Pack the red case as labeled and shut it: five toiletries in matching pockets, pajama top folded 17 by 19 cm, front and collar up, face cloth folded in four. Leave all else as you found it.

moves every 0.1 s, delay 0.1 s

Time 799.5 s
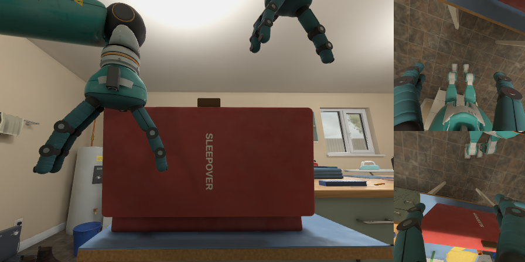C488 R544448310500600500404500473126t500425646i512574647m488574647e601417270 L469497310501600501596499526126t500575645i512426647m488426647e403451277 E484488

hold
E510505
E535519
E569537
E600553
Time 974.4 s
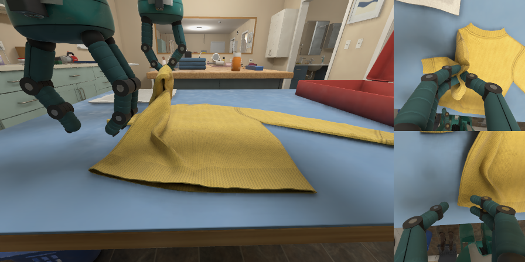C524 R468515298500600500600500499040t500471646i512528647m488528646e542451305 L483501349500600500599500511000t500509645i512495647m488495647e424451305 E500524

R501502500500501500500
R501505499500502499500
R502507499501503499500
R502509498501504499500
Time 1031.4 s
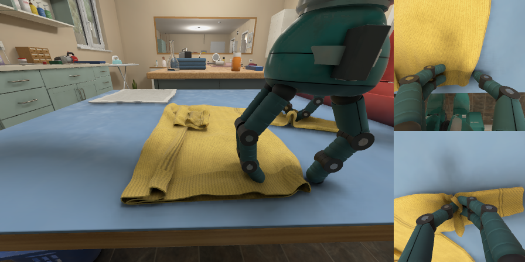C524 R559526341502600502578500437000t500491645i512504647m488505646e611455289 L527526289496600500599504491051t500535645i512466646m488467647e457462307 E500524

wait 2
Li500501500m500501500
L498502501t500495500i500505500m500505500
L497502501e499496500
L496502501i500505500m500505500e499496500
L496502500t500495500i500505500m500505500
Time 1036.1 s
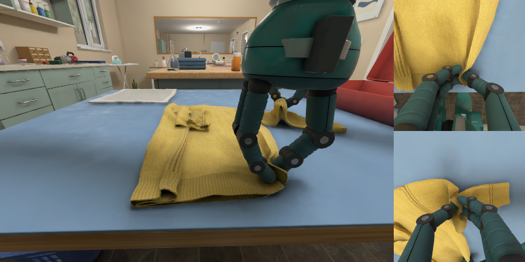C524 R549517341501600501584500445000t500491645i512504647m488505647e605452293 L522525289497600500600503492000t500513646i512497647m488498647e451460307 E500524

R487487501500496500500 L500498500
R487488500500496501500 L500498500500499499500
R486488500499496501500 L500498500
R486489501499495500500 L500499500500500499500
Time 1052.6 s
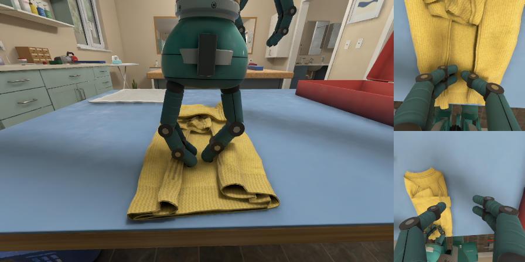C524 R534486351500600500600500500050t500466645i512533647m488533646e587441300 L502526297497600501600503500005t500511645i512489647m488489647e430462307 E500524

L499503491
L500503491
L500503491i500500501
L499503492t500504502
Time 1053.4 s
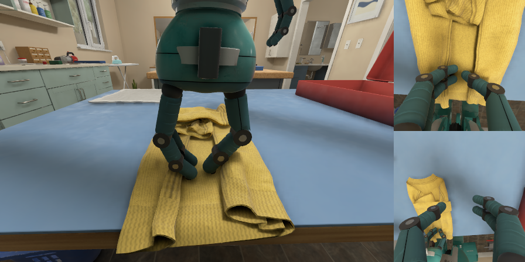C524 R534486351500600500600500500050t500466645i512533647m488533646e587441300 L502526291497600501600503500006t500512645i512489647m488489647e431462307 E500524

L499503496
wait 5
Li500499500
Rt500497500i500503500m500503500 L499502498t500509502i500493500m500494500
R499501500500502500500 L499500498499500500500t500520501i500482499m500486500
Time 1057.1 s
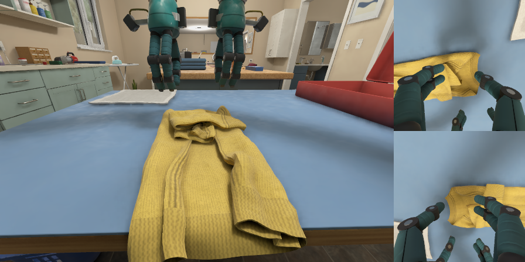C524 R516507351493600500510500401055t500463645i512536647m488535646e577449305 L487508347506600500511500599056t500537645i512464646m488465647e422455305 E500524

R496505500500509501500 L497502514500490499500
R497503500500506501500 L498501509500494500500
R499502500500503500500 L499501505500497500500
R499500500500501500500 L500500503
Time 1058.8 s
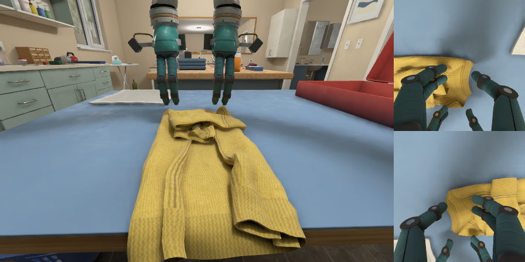C524 R514518352494600497500497400047t500468645i512532646m488532646e576455306 L486519351506600497500503600047t500533645i512468647m488469647e424460306 E500524

R500518499498500499500 L501518500499500500500t500501500e502506501
R500514500 L500515499498500501500
R500510500499500500500 L501510500
R500508499 L501508500
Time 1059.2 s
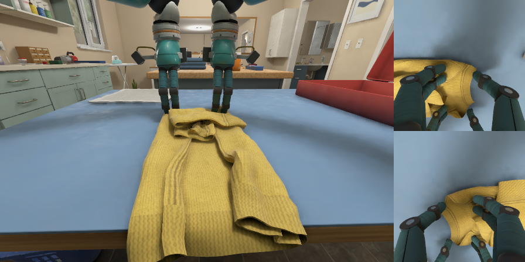C524 R514525351495600495500495400050t500466646i512533646m488533647e574457307 L486525351505600495500505600049t500534646i512467647m488467647e426462306 E500524

R500505500 L500505500
R500503500
Ri500500501
L500504500m500499500
hold
Rt500504500i500496501m500496500 Lt500496500i500504500m500504500
R500503499t500505500i500495500m500495500 L500504499t500495500m500505500
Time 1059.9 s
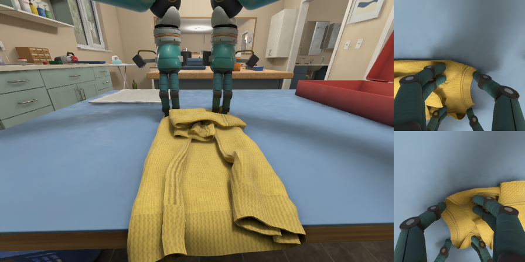C524 R514526351495600495500495400049t500466646i512533647m488533647e574458307 L487526352505600496500504600050t500534645i512467646m488467647e426463307 E500524

R500503498i500495500m500495500 L500504498i500505500
R500503498t500505500i500494500m500495500 L499504497t500495500i500505500m500505500
R500503498t500505500i500495500m500495500 L499504497t500495500m500505500
R500503498t500505500i500495500m500495500 L499504497t500495500i500504501m500505500
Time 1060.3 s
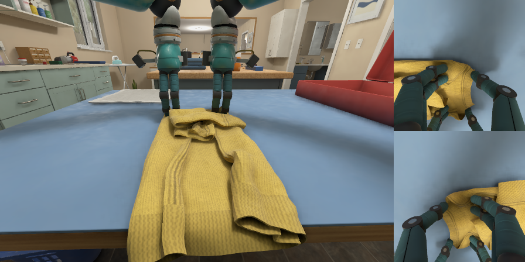C524 R514526350495600495500495400038t500472646i512527647m488527647e574458307 L487526351505600496500504600039t500529646i512471646m488473647e426463306 E500524

R501503498t500505500i500495500m500495500 L499504497t500495500i500504501m500505500
R501503498t500505500i500495500m500495500 Lt500495500i500504501m500505500
R500503498t500505500i500495500m500494500 L499504498t500495500i500504500m500505500
R500503498t500505500i500495500m500494500 L499504498t500495500i500505500m500505500
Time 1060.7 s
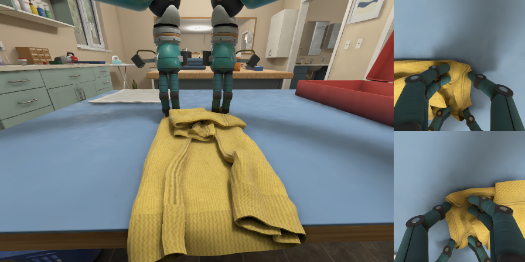C524 R514526349495600495500494400028t500477646i512523646m488522647e575457307 L487526349505600495500505600029t500523646i512476646m488477647e425463306 E500524

R501503498t500505500m500494500 L499504498t500495500m500505500
R501503499t500505500i500496501m500494500 L499504498t500495500i500504501m500505500
R501503499t500505500i500496501m500494500 L499504498t500495500i500504501m500505500
R500503498t500505500i500496501m500494500 L499504498t500495500i500504501m500505500
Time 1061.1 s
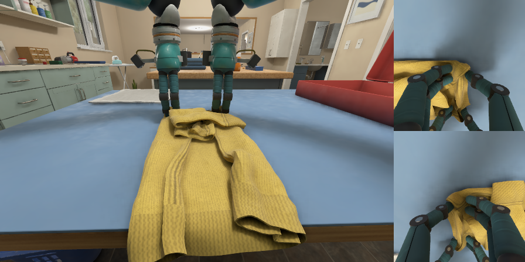C524 R514525348495600494500494400018t500483646i512519647m488516647e576457306 L487526348505600495500505600019t500518646i512480646m488482647e424463306 E500524

R500503498t500506500i500495500m500494500 L499504498t500495500i500504500m500505500
R501503499t500506500i500495500m500494500 L499504498t500494500i500504500m500505500
R501504499t500506499i500495500m500494499 L499504498t500494500i500504501m500505500
Rt500507499i500495500m500493499 Lt500494500i500504501m500505500
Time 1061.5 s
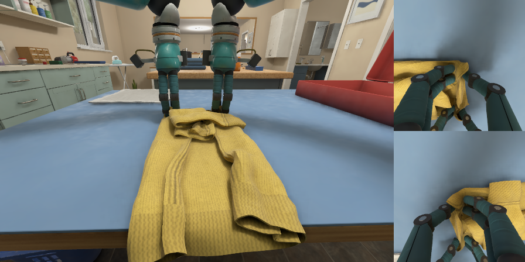C524 R514525347495600495500495400009t500487646i512515647m488512648e576457306 L487526347505600495500505600009t500512646i512485646m488486647e424462306 E500524

R501504500t500502499i500495500m500493499 Lt500494500i500504501m500505500
Ri500499500m500493499 Lt500494499i500505500m500505500
Rt500507498i500496499m500495498 Lt500493499i500505500m500506499
Rt500516494i500490496m500489495 Lt500493499i500505500m500507499
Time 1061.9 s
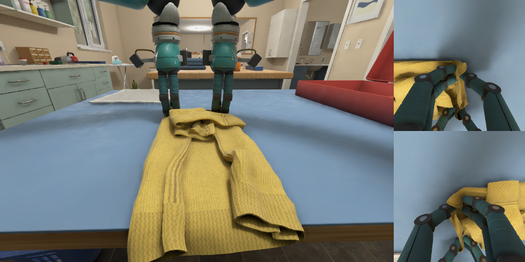C524 R514525347495600495500495400008t500487646i512513647m488509648e576457306 L487525347505600495500505600002t500508646i512488647m488489647e424462306 E500524

Rt500523489i500485494m500484492 Lt500497499i500501500m500503499
Rt500523488i500483493m500482491 Lt500489494i500508497m500509496
Rt500522488 Lt500481490i500514494m500516493
Lt500476486i500518492m500520491
Lt500477487
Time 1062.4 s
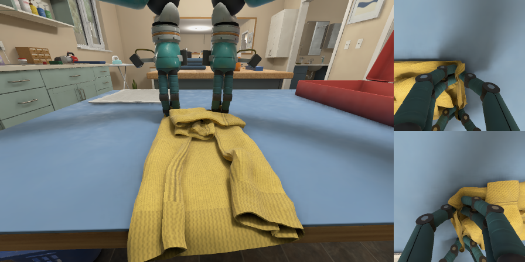C524 R514525347495600495500495400003t500490646i512511646m488509647e576457306 L487525347505600495500505600000t500506646i512489646m488489647e424462306 E500524

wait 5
R501502500 L499503500
R501500499 L499501499
R501496498 L499497497
R501491496501500500500 L499492495501500500500
R500486493 L499487493
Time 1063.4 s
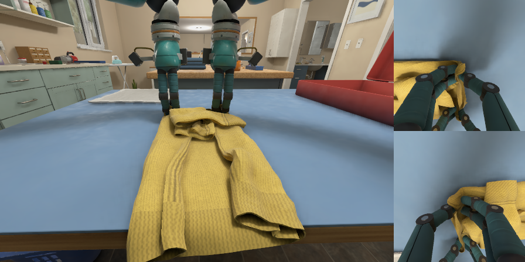C524 R514523346495600495500495400002t500490646i512510646m488509647e577455306 L487524346505600496500504600000t500506646i512490646m488490647e422461305 E500524

R500484490502500500500 L499484491501500500500
R500484488 L500484488502500500500
R501485487501500500500 L500486487
R501487486501500500500 L500487486501500500500
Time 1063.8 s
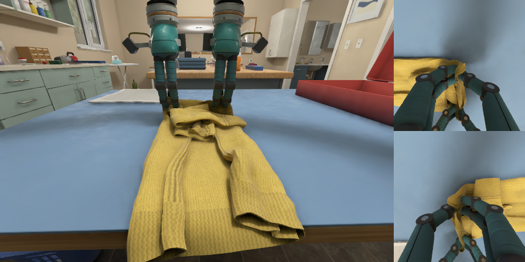C524 R514517341495600498500498400002t500490646i512510646m488509647e581451304 L487517341505600498500502600000t500506646i512490646m488490647e419457304 E500524

R500487485502500500500 L500487485502500500500
R500487484 L499487484
R500487484501500500500 L500487484501500500500
R500488485502501500500 L500487485501500500500
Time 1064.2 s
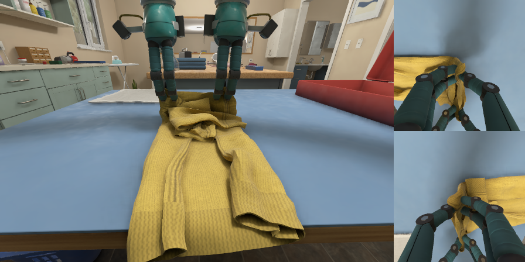C524 R514511334495600500500500400002t500490646i512510646m488509647e585447302 L487511334506600501500499600000t500506646i512490646m488490647e415454303 E500524

R500487485 L500488485502500500500
R500487485501500500500 L499488484
R500487484502500500500 L500487484501500500500
R500487484 L500487485502500500500
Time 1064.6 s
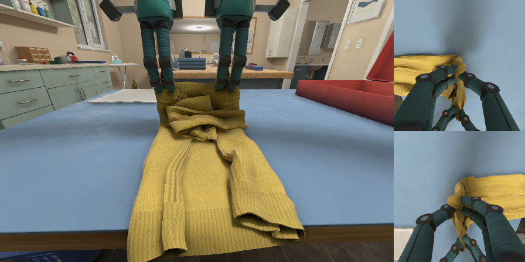C524 R514505327495600504499504400002t500490646i512510646m488509647e587443300 L487506327506600504500496600000t500506646i512490646m488490647e413450301 E500524

R501487485501500500500 L500487485
R500488485501500500500 L500487484501500500500
R500487485502500499500 L500487484502500501500
R500487485 L500487485
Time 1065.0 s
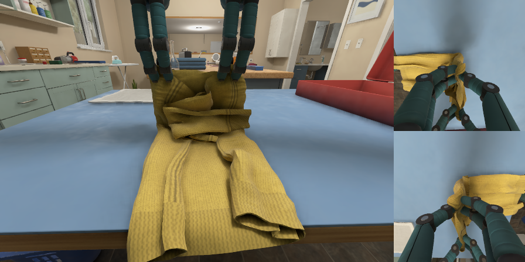C524 R514501322495600506499506400002t500490646i512510646m488508647e589440299 L487501321506600506500494600000t500506646i512490646m488490647e411448300 E500524

R500488485501500500500 L500488485501500500500
R500490487501500500500 L500490487501500500500
R501492490501500500500e501491496 L499492490501500500500
R500494493 L499494494e497493497
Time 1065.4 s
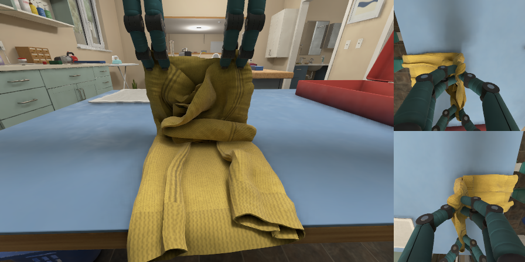C524 R514495315495600508500508400002t500490646i512510646m488508647e590436297 L486496315505599509500491600000t500506646i512490646m488490647e410444299 E500524

R500496496 L500496496
R500498498500500500500 L500499498500500500500
hold
hold
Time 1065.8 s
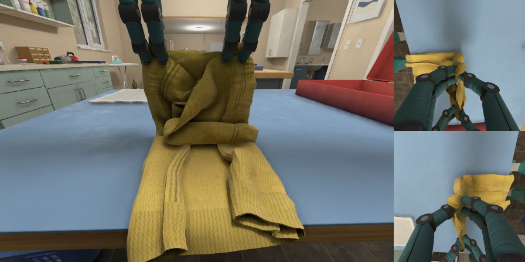C524 R514494314495600508500508400002t500490646i512510646m488508647e591435297 L486495314505599509500491600000t500506646i512490646m488490647e410442298 E500524

L500500500
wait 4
R500500501 L500500501
R500500502 L500500502 B498500500
R501500503 L500500503 B497500500
R501500504 L500500503 B496500500
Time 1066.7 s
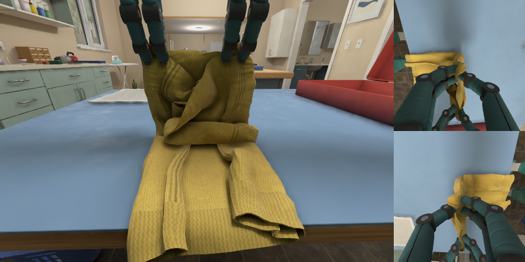C524 R514494314495600508500508400002t500490646i512510646m488508647e590435296 L487495314505599509499491600000t500506646i512490646m488490647e410442298 E500524

R500500505 L500500505 B495500500
R500501506 L499500507 B494500500
R500500507 L499500507 B493500500
R500500508 L500500508 B491500500
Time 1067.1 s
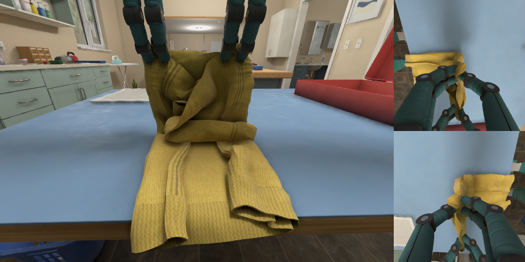C524 R514494317495600508500508400002t500490646i512510646m488508647e590435297 L486495317505599509500491600000t500506646i512490646m488490647e410443298 E500524

R501500509 L500500509 B490500500
R501500510 L500500510 B490500500
R500500512 L500500511 B489500500
R500500513 L500501512 B488500500
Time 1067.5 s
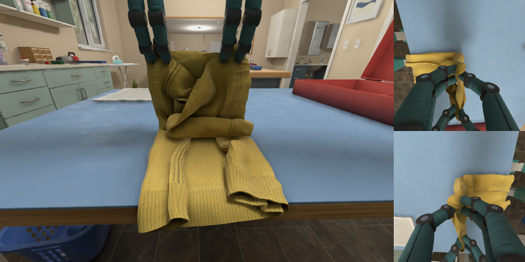C524 R514494321495600508500508400002t500490646i512510646m488508647e589436297 L487495321505599509500491600000t500506646i512490646m488490647e411443299 E500524

R500500512 L499500513 B487500501
R500500513 L499500513 B486500501
R501500514 L500500514 B486500500
R501500515 L500500515 B485500500
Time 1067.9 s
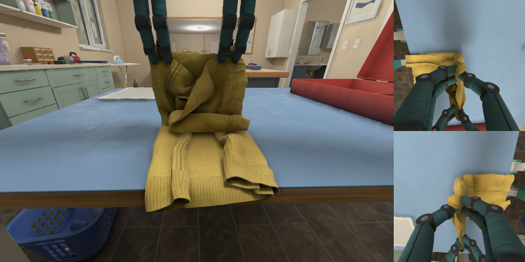C524 R514494327495600508500508400002t500490646i512510646m488508647e588437298 L486495327505599509500491600000t500506646i512490646m488490647e413444299 E500524

R500500516 L500500516 B485500500
R500500516 L500500515 B484500500
R500500516 L500500516 B484500500
R501500516 L500500516 B483500500
